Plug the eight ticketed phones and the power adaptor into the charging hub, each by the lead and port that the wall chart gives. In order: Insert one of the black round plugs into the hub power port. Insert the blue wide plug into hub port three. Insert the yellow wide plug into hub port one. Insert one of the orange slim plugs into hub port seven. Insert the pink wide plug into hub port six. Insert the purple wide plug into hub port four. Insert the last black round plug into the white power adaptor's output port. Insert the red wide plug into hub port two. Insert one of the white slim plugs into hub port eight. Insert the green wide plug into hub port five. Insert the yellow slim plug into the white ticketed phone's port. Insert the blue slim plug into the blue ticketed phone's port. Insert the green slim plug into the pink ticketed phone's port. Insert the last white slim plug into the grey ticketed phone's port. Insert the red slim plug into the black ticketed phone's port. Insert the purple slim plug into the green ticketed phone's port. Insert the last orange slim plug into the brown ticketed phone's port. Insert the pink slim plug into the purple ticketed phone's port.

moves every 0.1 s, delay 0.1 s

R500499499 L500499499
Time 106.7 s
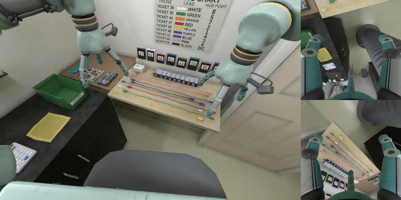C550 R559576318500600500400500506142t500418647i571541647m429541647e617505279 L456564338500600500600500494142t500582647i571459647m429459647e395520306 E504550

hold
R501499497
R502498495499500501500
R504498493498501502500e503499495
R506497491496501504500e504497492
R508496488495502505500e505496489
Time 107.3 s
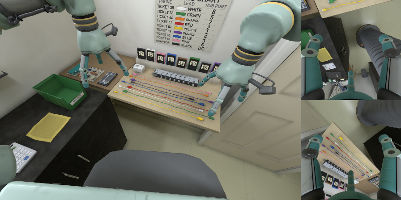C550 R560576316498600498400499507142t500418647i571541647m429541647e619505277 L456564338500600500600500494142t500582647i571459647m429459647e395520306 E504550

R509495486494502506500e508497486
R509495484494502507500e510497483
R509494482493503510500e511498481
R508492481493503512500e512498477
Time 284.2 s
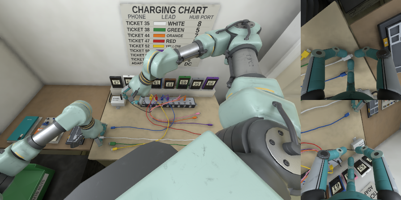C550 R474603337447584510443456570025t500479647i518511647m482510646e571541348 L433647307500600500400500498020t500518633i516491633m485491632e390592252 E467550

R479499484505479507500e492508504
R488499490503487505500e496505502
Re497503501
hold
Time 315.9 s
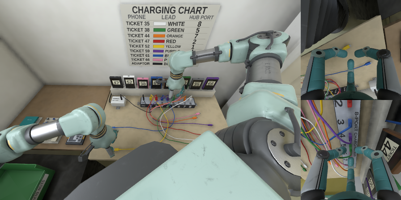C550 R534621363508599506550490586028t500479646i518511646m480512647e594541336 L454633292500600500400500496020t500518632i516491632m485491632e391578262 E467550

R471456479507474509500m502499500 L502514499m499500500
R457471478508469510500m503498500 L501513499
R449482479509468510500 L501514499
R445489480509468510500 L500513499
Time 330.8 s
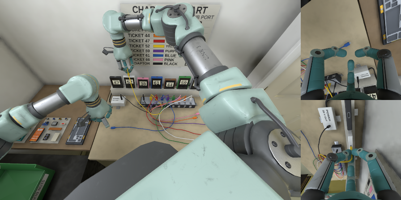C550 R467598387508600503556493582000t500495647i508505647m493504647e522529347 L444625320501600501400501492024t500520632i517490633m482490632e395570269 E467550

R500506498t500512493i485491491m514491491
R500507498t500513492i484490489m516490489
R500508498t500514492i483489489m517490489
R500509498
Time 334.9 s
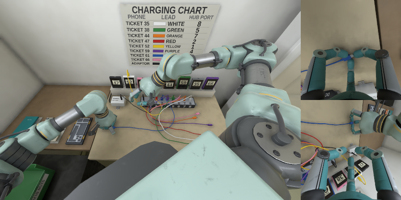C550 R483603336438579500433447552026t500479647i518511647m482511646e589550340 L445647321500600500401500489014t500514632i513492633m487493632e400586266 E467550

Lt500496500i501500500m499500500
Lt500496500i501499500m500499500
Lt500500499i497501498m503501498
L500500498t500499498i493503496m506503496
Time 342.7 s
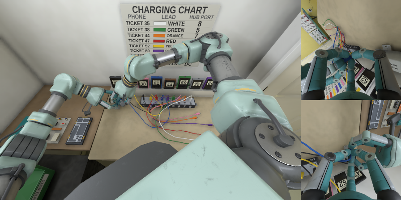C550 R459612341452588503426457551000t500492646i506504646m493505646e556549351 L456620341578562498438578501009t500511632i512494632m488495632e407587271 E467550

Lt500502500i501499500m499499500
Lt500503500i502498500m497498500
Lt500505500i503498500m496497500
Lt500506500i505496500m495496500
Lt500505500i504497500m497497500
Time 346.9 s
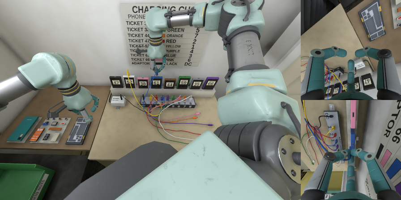C550 R509596385508600500552496585000t500491646i506504647m493504646e563524347 L434604316500600500400500502024t500520632i517490633m482490633e386553264 E467550

R500505503
R499505500
R499505498
R500504498
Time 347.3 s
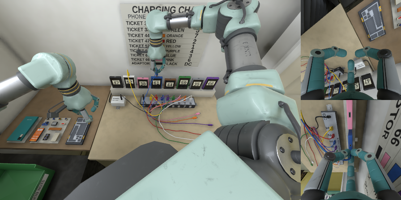C550 R509599387507600500553496585000t500491646i506504647m493504646e562526347 L434604316501600500400501502024t500520632i517490633m482490633e386553264 E467550

R500504498
R500505498t500510495i487492492m512493493
R500506498t500511494i485492490m513492491
R500507499t500512493i484491489m515491490
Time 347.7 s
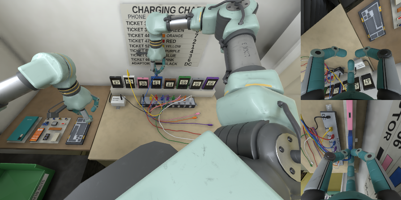C550 R509600387507600500553496585000t500491646i506504647m493504646e562526348 L434604316500600500400500502024t500520632i517490633m482490633e386553265 E467550

R500508499t500513493i483490489
R500509499m516491490
hold
R500508498
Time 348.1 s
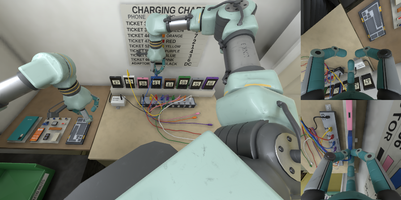C550 R509601387507600501553496585000t500492646i506504646m494504646e562527348 L434604316500600500400500502024t500520632i517490633m482490633e386553265 E467550

hold
hold
R501502498t500510494i486492490m513492491 L498499496500497499500
R501500498t500501497i496497495m503497496 L496499494501494497500e493506492
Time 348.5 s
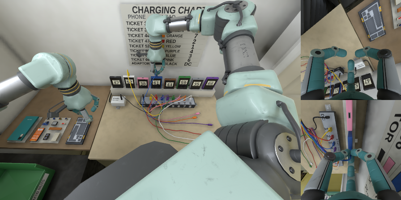C550 R509601387507600501553496585000t500492646i506504646m494504646e562527348 L434604316501600500400501501024t500520632i517490633m482490633e386553265 E467550

R500499498t500491500i507504499m493504500 L493498491502490495500e488509486
R500498498t500488501i512507501m489506502 L491498488502487494500
R500491497t500488502i513508502m488507503 L490497486502485494500
R500482496500499500500t500494501i508505502m492504502 L490498485502485494500
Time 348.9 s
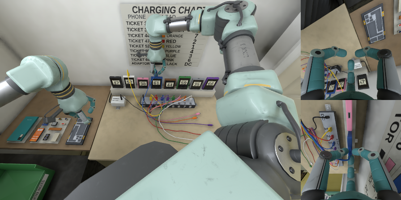C550 R509601387507600500553496585021t500480647i515509646m485509646e562527347 L432604312507600503401507487024t500520632i517490633m482490633e382555258 E467550

R500470492500490500500i503502500m497501500 L491498485502485494500
R498463487499480501500t500501500 L490498486502485493500
R494466480498471501500i499500500 L490498487502485493500
R489476474498467500500 L490498487502486493500
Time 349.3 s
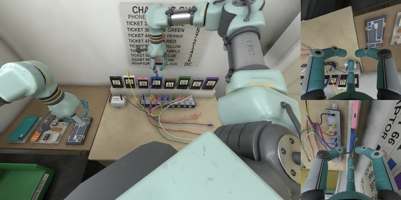C550 R508591384506600500536498593026t500479647i518511646m482510647e565522346 L429604308514599507406515470024t500520632i517490633m482490633e376557251 E467550

R483487468498466500500 L490498486502486494500
R479494465498465500500 L490498486502486494500
R476497462498465501500 L490498486502485493500
R476499461498465500500 L491498487502485493500
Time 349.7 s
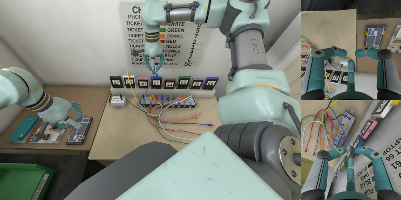C550 R502588372505600501494500600025t500479647i518511647m482510646e564522346 L426603304519597513414523454024t500520632i517490633m482490633e371558242 E467550

R476499461498465500500 L491498486502485493500
R476499462498465500500 L491498486502486494500
R476498462498465501500 L490498486502486494500
R476499462498465501500 L491498487502485494500
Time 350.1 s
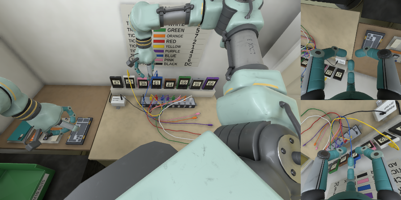C550 R493588359505600501453501588025t500479647i518511647m482510646e560522347 L422603300524595519426531441024t500520632i517490633m482490633e368560233 E467550

R476499462498465501500 L491499487502485493500e492510473
R476499462498465501500 L491499486502485493500e494511474
R476498462498465501500 L491498486502486493500e494509473
R476499462498465500500 L491498486502486494500
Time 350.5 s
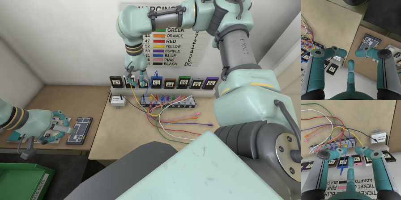C550 R485588346504600501420502560025t500479647i518511647m482510646e553523348 L419603296528592526441538429024t500520632i517490633m482490633e365563223 E467550

R476500462498465500500 L491498487502485494500
R476503461498465500500 L492498487502485494500
R475506461498466501500 L492498487502485493500
R475509461499465501500 L492498487502486493500
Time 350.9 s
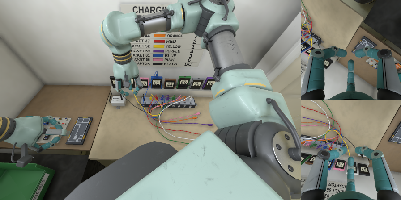C550 R476589333503600500402503522025t500479647i518511647m482510646e542524349 L416602292529590533457544421024t500520632i517490633m482490633e363563214 E467550

R476511461499465501500 L492499487502486494500
R476511460499465501500 L492498487502485494500
R476511461499465501500 L492498487502485494500
R476511460499465501500e458523497 L492498487502485493500
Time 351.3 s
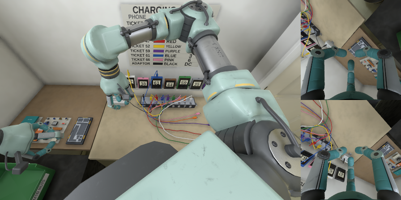C550 R467593320503600501402503479025t500479647i518511647m482510646e529529349 L413602288530586541476548416024t500520632i517490633m482490633e363564203 E467550

R476512461499465501500e458523495 L493498487502486493500
R476512461499465501500e458524493 L493498487502485493500
R476512461499465501500 L493498487502485494500
R476511461499465501500 L493498487502485494500
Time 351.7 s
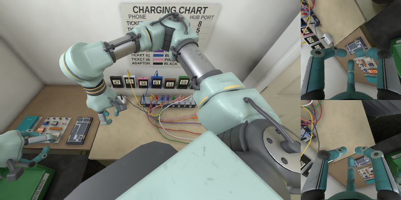C550 R458597306502600500420502440025t500479647i518511647m482510646e514536347 L410602284528583548495551414024t500520632i517490633m482490633e363563193 E467550

R476511461499465501500 L493498487502486494500
R477511462499467501500 L493498488502486494500
R481509468499472501500 L494498490502488495500
R486507475499478501500e475521488 L496498492501491496500
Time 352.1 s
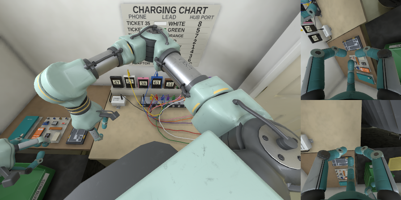C550 R450601293501600500450500414025t500479647i518511647m482510646e500542342 L407601280526580555513553416024t500520632i517490633m482490633e365562184 E467550

R493503486500487501500 L499498495501495498500
R498501494500494501500
hold
hold
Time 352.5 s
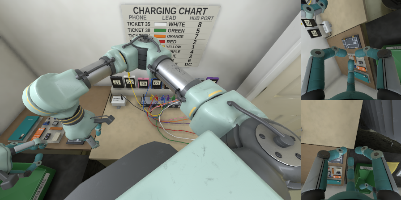C550 R448603290500600500460500408025t500479647i518511647m482510646e497546340 L406602279525579557518554418024t500520632i517490633m482490633e365561182 E467550

hold
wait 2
R502499499 L502499500
R503499500 L503499501
hold
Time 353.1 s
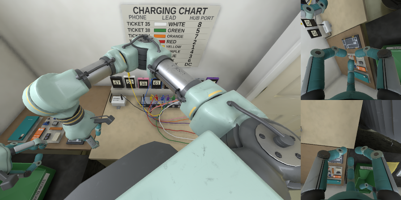C550 R448603290500600500460500408025t500479647i518511647m482510646e497546340 L406602279525579557518554418024t500520632i517490633m482490633e365562182 E467550

hold
hold
hold
Rt500497501i503501501m498502501
Rt500482505i515508505m485509505
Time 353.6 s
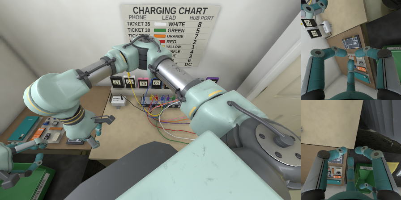C550 R448603290500600500460500408026t500479647i518511647m482510647e497546340 L406602279525579557518554418024t500520632i517490633m482490633e365562182 E467550

Rt500464505i534519505m466520505
Rt500449500i543525500m458525501
Rt500457495i540523495m460523495
hold
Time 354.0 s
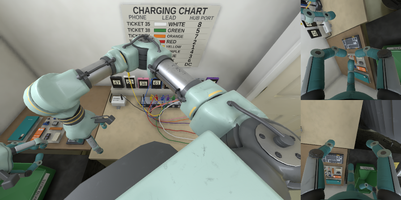C550 R448603290500600500460500408121t500429650i559534651m442534651e497546340 L406602279525579557518554418024t500520632i517490633m482490633e365562182 E467550

Rt500488496
hold
hold
Lt500501501m500499501
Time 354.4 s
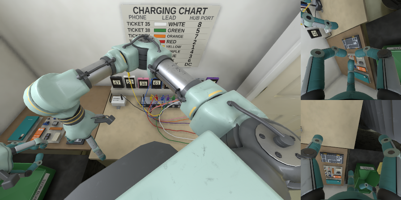C550 R448603290500600500460500408142t500418646i571541647m429541646e497546340 L406602279525579557518554418024t500520632i517490633m482490633e365562182 E467550

Lt500509507i507495507m493495507
Lt500526515i525485515m475486515
Lt500543515i542476515m458476515
Lt500548508i541476508m459476508
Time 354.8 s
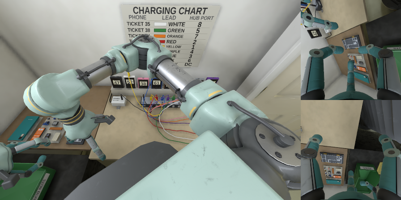C550 R448603290500600500460500408142t500417646i571541647m429541646e497546340 L406602279525579557518554418073t500544647i539477647m461478647e365562182 E467550

Li532482499m468481499
Lt500521497i517490497
hold
hold
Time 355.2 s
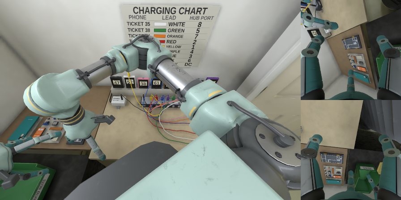C550 R448603290500600500460500408142t500417646i571541647m429541646e497546340 L406602279525579557518554418142t500581647i570459647m430459647e365562182 E467550

hold
B500499497
B500497491
B500495482
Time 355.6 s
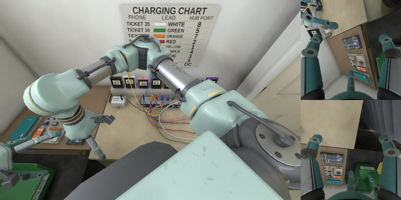C550 R448603290500600500460500408142t500417646i571541647m429541646e497546340 L407602280525579557518554418142t500582647i571459647m429459647e365562182 E467550

B500492472
B499489463
B499486455
B499484447
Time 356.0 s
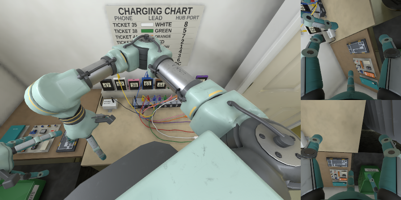C550 R448603290500600500460500408142t500417646i571541647m429541646e498546340 L407602280525579557518554418142t500582647i571459647m429459647e365562183 E467550

R503498499 B499482440
B499481433
B498479428
B498478423
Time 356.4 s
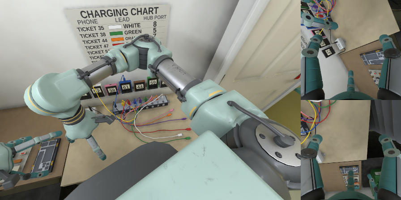C550 R448603290500600500460500408142t500417646i571541647m429541646e498546340 L407602279525579557518554418142t500582647i571459647m429459647e365562182 E467550

B498476419
B498475416
B498474414
B498475413
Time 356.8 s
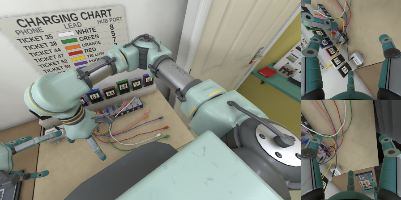C550 R448603290500600500460500408142t500417646i571541647m429541646e498546340 L407602279525579557518554418142t500582647i571459647m429459647e365562182 E467550

B498475413
B497475414
B497475416
B498476420
